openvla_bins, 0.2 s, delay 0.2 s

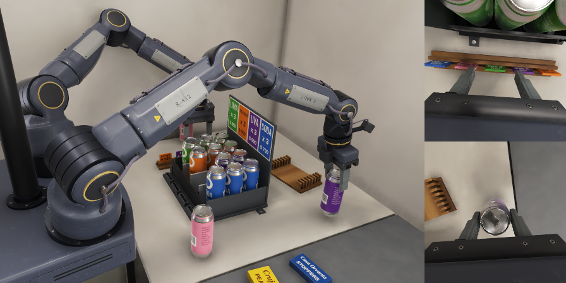R 342 105 960, 15 85 50, 34 44 -83, 52. L -51 -6 1266, 0 93 36, -90 15 -40, 73. Base. Camera 1467, 4 -89 -45

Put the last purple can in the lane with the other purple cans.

106 107 114 130 88 108 108 128 128 128 128 128 128 170 128 128 128
